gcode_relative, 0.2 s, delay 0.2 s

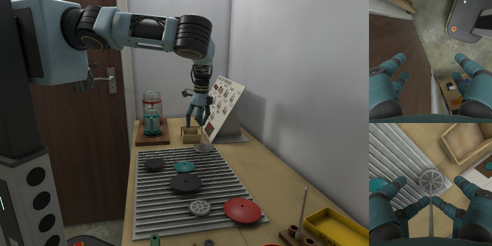R 402 -415 889, 1 8 -100, 99 -17 -1, 78, tips 19 -47 131, 19 47 131, -19 9 126, -19 -8 125. L 383 202 999, 0 0 -100, -97 -26 0, 80, tips 19 48 131, 19 -48 131, -19 -48 131, -19 48 131. Base. Camera -470 -758 1201, 86 40 -32, 42 -91 -1

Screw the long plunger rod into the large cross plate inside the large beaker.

T1 G91 G1 X0.1 Y-3.8 Z1.6 A0.0 B0.0 C0.0 S78.4
T2 G91 G1 X0.0 Y0.0 Z0.0 A0.0 B0.0 C0.0 S80.4
